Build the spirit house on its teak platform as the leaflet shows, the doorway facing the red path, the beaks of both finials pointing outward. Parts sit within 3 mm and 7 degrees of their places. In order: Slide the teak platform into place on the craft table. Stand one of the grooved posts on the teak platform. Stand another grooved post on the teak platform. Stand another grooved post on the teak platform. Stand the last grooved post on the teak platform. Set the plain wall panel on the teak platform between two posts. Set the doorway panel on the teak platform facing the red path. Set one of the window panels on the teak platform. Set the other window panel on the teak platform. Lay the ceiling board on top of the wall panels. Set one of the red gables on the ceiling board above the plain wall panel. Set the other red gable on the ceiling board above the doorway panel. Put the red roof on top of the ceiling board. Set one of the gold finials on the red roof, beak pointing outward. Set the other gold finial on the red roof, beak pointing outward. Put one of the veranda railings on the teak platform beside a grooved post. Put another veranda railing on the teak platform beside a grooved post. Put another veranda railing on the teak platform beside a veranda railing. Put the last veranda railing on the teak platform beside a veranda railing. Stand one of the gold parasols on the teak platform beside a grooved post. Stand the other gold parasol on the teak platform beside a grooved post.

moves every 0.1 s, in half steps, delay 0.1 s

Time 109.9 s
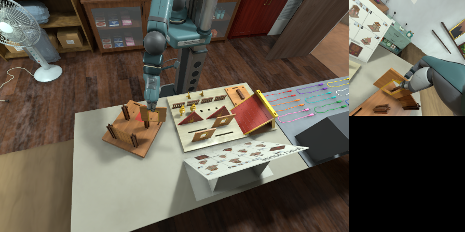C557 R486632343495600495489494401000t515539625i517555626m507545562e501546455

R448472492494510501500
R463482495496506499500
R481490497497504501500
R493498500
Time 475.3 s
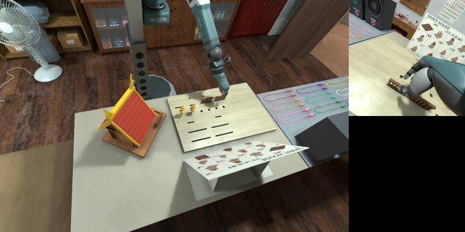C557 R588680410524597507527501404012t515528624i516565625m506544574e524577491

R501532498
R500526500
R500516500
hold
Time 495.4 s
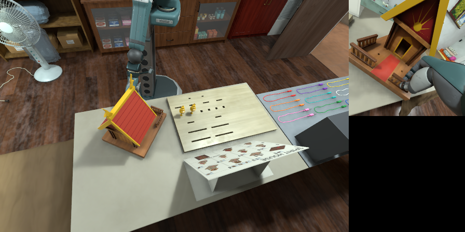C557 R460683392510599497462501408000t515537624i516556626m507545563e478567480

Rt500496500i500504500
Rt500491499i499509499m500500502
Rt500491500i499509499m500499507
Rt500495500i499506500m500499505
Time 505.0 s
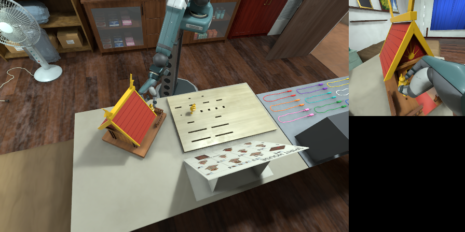C557 R483670368528571435407502463010t515527624i515560626m506545562e520571472

R498522503
hold
R499502502
hold
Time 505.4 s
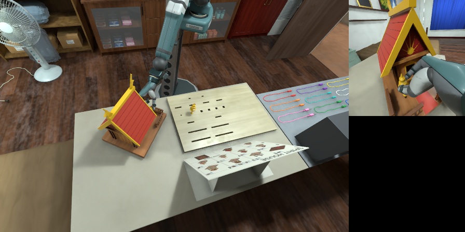C557 R483672369528571435407502463010t515528624i515561626m506545562e519573471

R500500500
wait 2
R500504500
R500510500497500501500
R500512500
R500510500
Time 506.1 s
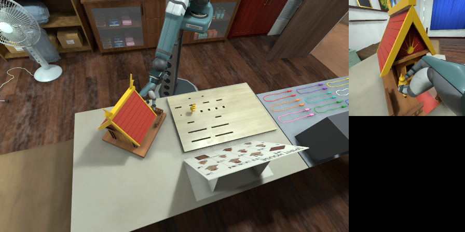C557 R483674368527570434407501463010t515528624i515561626m506545562e519574471

R500510500
R499514502
R500516500
R500514500
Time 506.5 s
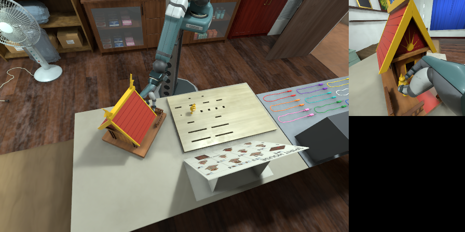C557 R482676369527570434407501463010t515528624i515561626m506545562e519577470

R500508500
R500504500
hold
hold
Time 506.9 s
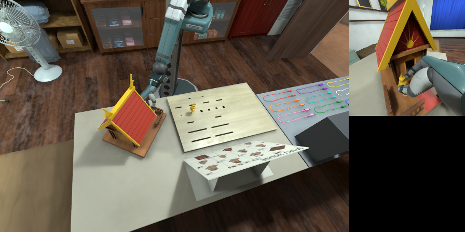C557 R483678368527570434407501463011t516527624i515562626m506545562e519578470

hold
Rt501507498i501494498
Rt499500500i500499500
Rt500498500i500502500
Rt500496500i500504500
Rt500490500i500512500m500500502
Rt500489499i500514499m500499507
Rt500495500i500510500m500499506
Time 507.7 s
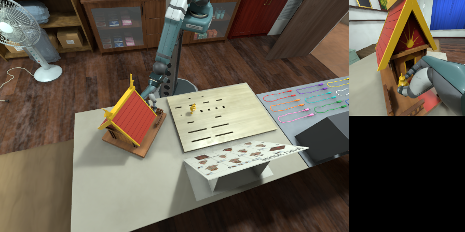C557 R483678368527570434407501463021t515521625i515569626m506545563e519578470

Ri500504500m500500506
Rm500500506
Ri500499500
R499490502
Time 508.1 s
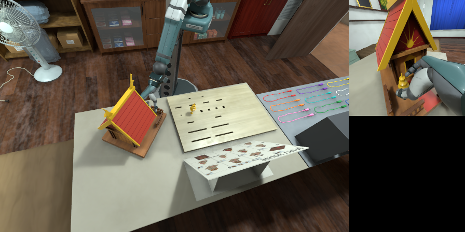C557 R483678368527570434407501463027t515518625i515576626m506544573e519578470

R499474502
R500462500m500500501
R500456500
R502454501
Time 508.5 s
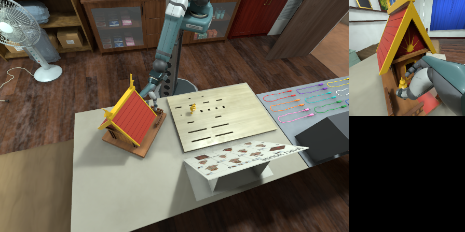C557 R482671369527570434407501463027t515518625i515575626m506544574e519572471

R504450501
R527460506500496500500
R564478516500492500500
R591494522500488500500
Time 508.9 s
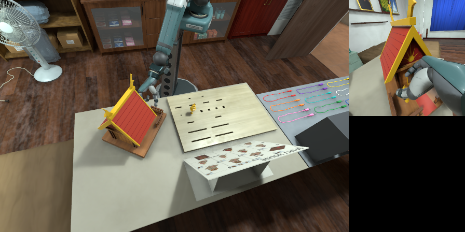C557 R489662370529570435408501460027t515518625i515575626m506544574e523564474

R601502521500486500500
R603504523502484501500
R604504524502484501500
R604506524500484500500
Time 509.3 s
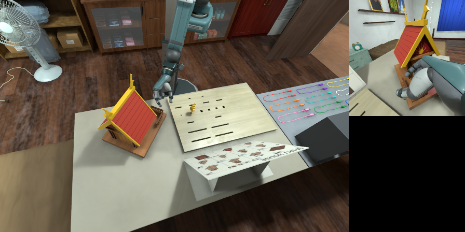C557 R511663376535570438413500450027t515518625i515575626m506544574e531558475

R604506524500484500500
R601504521500484500500
R595504520500484500500
R580504517500486500500
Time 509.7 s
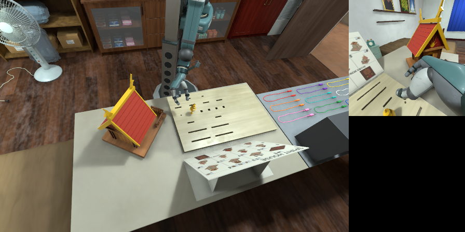C557 R532664381542571443420500441027t515518625i515575626m506544574e540554475

R560502511500490500500
R537502505500494500500
R518502502
hold
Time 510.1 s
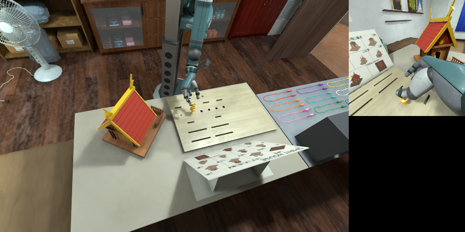C557 R541665383545570445423500436027t515518625i515575626m506544574e543554475

R504500501
hold
hold
hold
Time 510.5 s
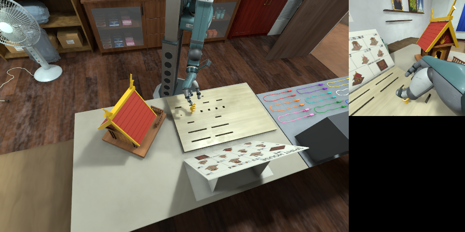C557 R541665383545570445423500436027t515518625i515575626m506544574e544553475

R500516500
R500532500502500501500
R500538500
R500536500500500500500
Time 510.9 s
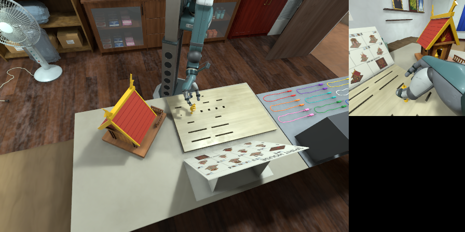C557 R541671383545571446423500436027t515518625i515575626m506544574e543557473

R500534500
R500534500
R500530500
R498524499
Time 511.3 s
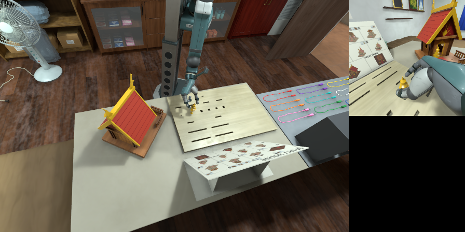C557 R541678383545571446423500436027t515518625i515575626m506544574e543563469

R499516502
R499506502
hold
hold
hold
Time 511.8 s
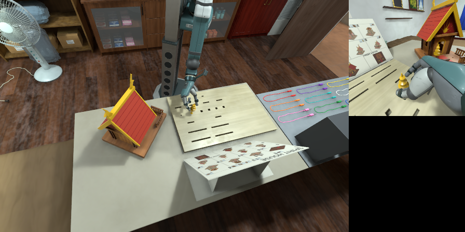C557 R541680383545571446423500436027t515518625i515575626m506544574e543565468

Rt500505500i500494500
hold
Rt500505500i500494500
Rt500505500i500494500
Rt500505500i500494500
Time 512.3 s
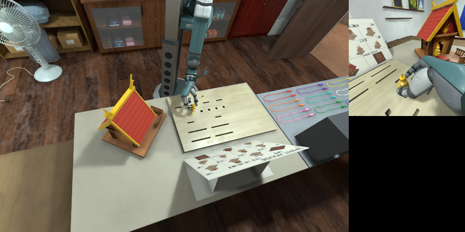C557 R541680383545571446423500436016t516524625i516568626m506544574e543565468

Rt500505500i500494500
Rt500505500i500494500
Rt499505500i500494500
Rt500503499i500496499
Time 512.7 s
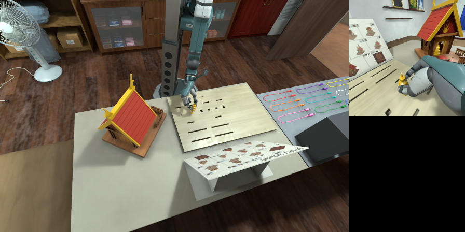C557 R541680383545571446423500436011t515528625i515563626m506544574e543565468

Rt500507498i501492497m500500498
Rt501512496i502487495m500500497
Rt501514496
Rt501515496i502487496m500500497
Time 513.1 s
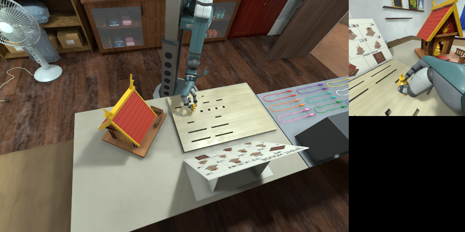C557 R541680383545571446423500436009t515528624i516561625m506544572e543565468

Rm500500497
R500494500m500500497
R500482500m500500497
R500476500
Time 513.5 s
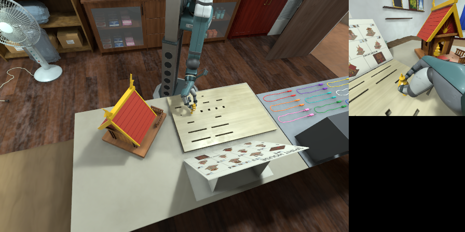C557 R541677383545571446423500436009t515529624i515562625m506544568e543563469

R500474500m500500497
R500482500
R500490500m500500497
R500496500
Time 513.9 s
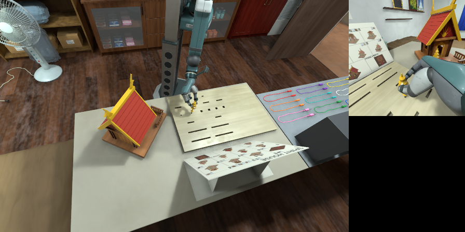C557 R541674383545571446423500436009t515529624i515562625m506544565e543560471

Rm500501497
hold
hold
R484496499500504500500
R464490500500506500500
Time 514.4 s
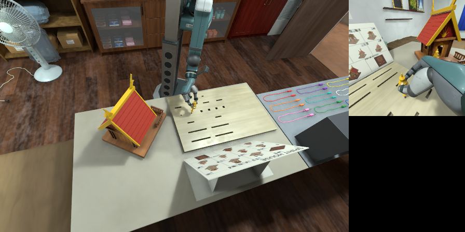C557 R541674383545571446423500436010t515529624i515562625m506545563e543560471

R445486500500510500500
R433484499501512498500
R433482499498512499500
R438484500498512499500
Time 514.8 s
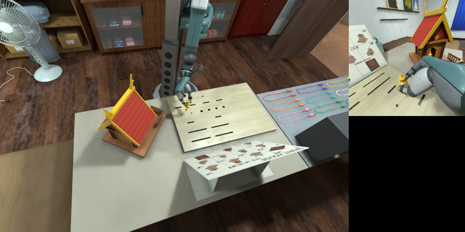C557 R529671382541571442418501443010t515529624i515562625m506545563e537558473

R451488501500508500500
R466492501500506500500
R481496499
hold
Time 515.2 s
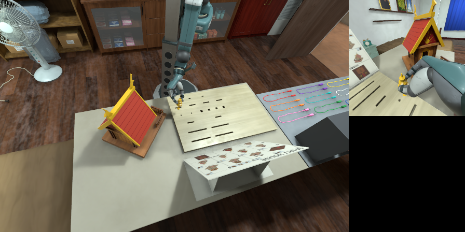C557 R519668382538570439415501448010t515529624i515562625m506545563e534558474

hold
R499500502
hold
hold
B504500500
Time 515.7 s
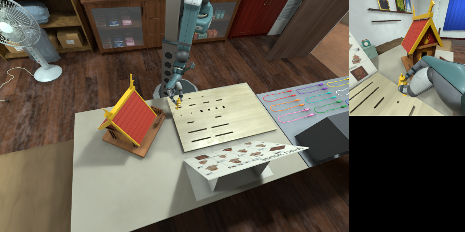C557 R519668382538570439415501448010t515529624i515562625m506545563e534558474

B514500500
B529500500
B542500500
B552500500
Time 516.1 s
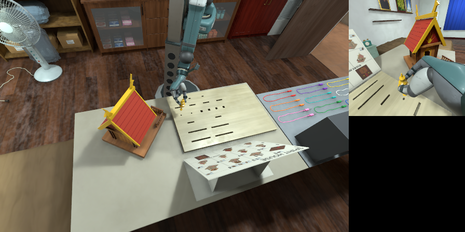C557 R533668379538570439415501448010t515529624i515562625m506545563e545558471

B557500500
B557500500
B553500500
B544500500
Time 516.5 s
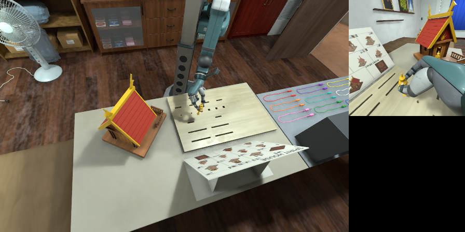C557 R556668373538570439415501448010t515529624i515562625m506545563e569558465

B532500500
B518500500
B506500497
B501500487
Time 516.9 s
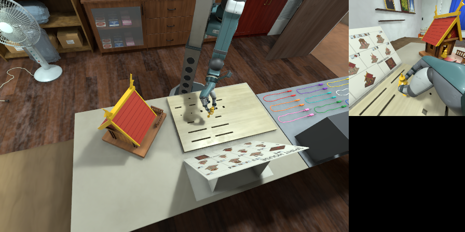C557 R562668371537570439414501448010t515529624i515562625m506545563e578558463

B503500473
R500500500 B507500458
B509500447
B511499438
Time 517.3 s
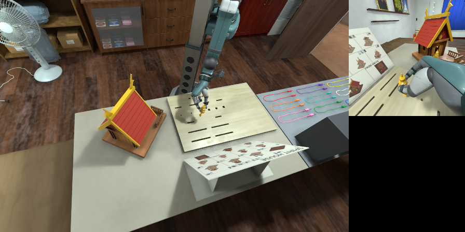C557 R542668375529570435408501460010t515529624i515562625m506545563e571558463

R497500501 B512499431
B512499428
R500500500500500500500 B512499428
B512499431
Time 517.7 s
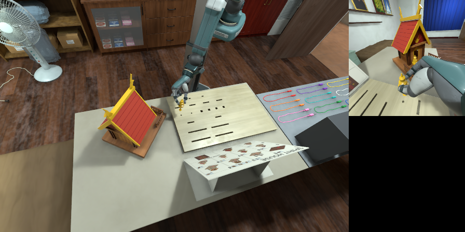C557 R516668384515570430402501479010t515529624i515562625m506545563e561558465

B511499436
B510500444
Rt502514496 B508500455
R500500500 B505500467
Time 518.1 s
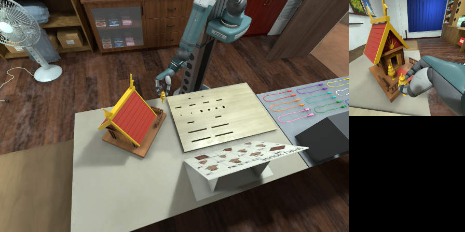C557 R495668396503570429400501496010t515529624i515562625m506545563e553558468

B503500481
R500500500
R503500499
hold
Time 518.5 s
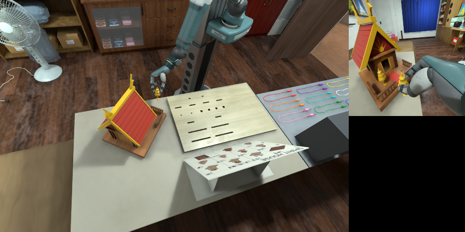C557 R491668398501570429400501499010t516529624i515562626m506545563e551558469

R500498500
hold
hold
hold
R481494489
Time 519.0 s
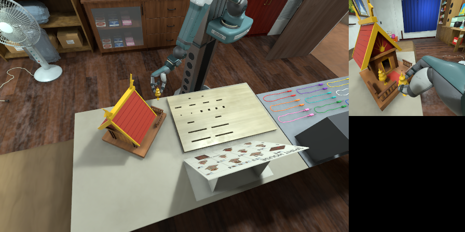C557 R491668398501570429400501499010t516529624i515562626m506545563e552558469

R457486478500502500500
R436480467500504500500
R421476460
R413474457502504501500
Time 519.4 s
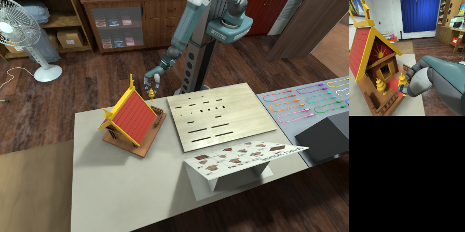C557 R476664390499570429400501502010t516529624i515562626m506545563e549562469

R409476456
R409486456502504501500
R416502461
R444534475499502502500
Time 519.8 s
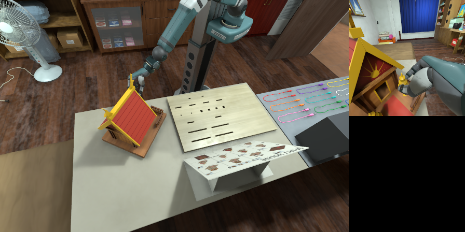C557 R458663381498571430400500504010t516529624i515562626m506545563e543574466

R477558492
R493554500
R499536502
R501520503
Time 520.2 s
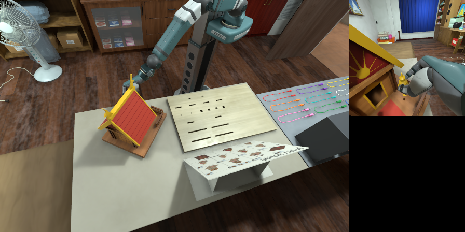C557 R456672380497571430400500504010t516529624i515562626m506545563e540585465

hold
R499502502
hold
hold
hold
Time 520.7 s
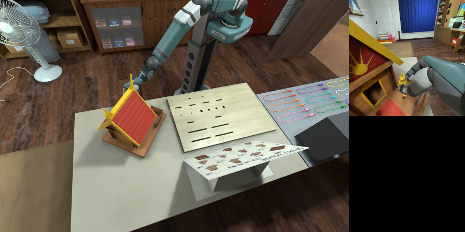C557 R456674380497571430400500504010t516529624i515562626m506545563e540586465

R507498497499500502500
R512496493497500501500
R509498494497500501500
hold
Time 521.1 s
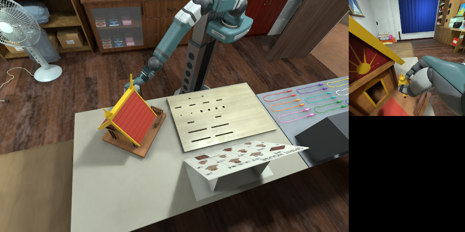C557 R458673379497570428400499504010t516529624i515562626m506545563e541585464

hold
hold
hold
R503504499
R503508499502498501500
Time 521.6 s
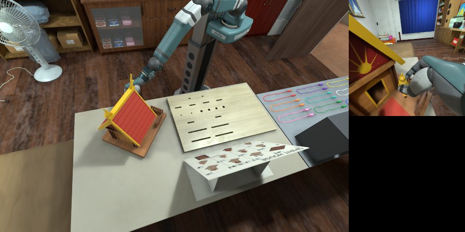C557 R458673379497570428400499504010t516529624i515562626m506545563e541585464

R500512500
R500512500503500499500
R500514500
R500514500500500500500
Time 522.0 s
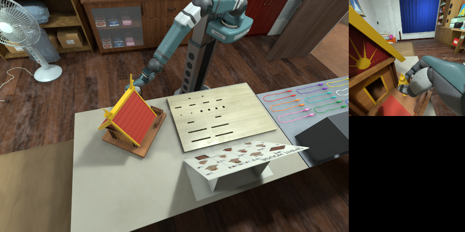C557 R458677379498571429400499503010t516529624i515562626m506545563e540587464

R500512500
hold
hold
hold
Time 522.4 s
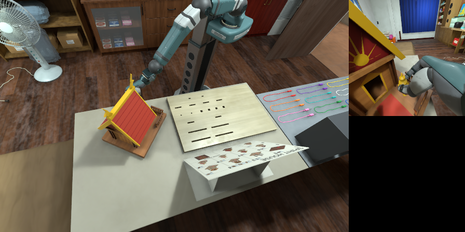C557 R458678379497571429400499503010t516529624i515562626m506545563e540589464

hold
Rt500507498i501493498
Rt499500500i500499500
Rt500498500i500502500
Rt500496500i500504500
Rt500490500i500512500m500500502
Rt500489500i500513500m500497504
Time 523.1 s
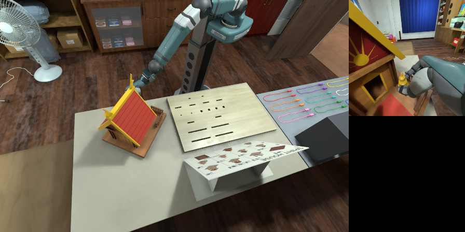C557 R458678379497571429400499503021t516522624i515570626m506545563e540589464

Rt500494500i500509500m500499508
Ri500503500m500499508
Rm500500506
Rm500500504
